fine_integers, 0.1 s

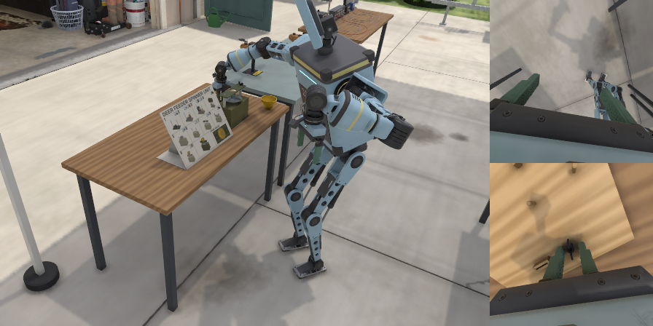R 326 -727 31, 0 0 -100, -90 -44 0, 27. L 380 476 381, 0 0 -100, 0 -100 0, 110. Base. Camera 1042 1535 1134, -31 -77 -55, -94 34 5
32612,-72731,3088,26673,-16592,44,2682,37980,47642,38140,-31402,36,62,11000,0,0,0

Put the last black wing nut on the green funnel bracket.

32612,-72731,2388,26661,-16601,54,2682,37977,47648,38139,-31402,35,62,11000,1,7,1
